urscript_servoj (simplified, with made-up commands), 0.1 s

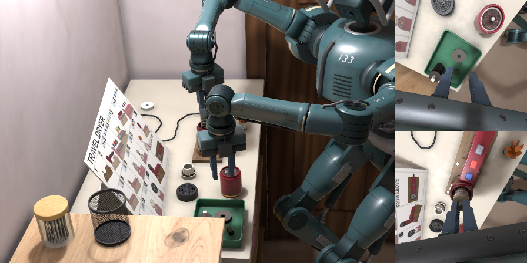R joints 124 24 -116 88 -59 82 142, 481 -105 164, 0 -1 -100, -100 -6 0, 8. L joints 104 31 -94 70 -79 96 -62, 562 193 150, 1 -1 -100, -98 20 -1, 31. Torso joints 277. Base. Camera 1055 1365 1077, -29 -79 -53, -92 39 -7
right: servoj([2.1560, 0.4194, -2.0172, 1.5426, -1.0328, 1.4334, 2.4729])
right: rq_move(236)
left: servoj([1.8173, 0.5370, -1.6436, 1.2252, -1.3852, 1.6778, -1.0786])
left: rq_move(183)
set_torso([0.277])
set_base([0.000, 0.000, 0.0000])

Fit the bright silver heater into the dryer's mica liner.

right: servoj([2.1413, 0.4213, -2.0252, 1.5540, -1.0458, 1.4131, 2.4794])
right: rq_move(255)
left: servoj([1.8171, 0.5359, -1.6438, 1.2236, -1.3852, 1.6779, -1.0793])
set_base([0.000, 0.000, -0.0003])
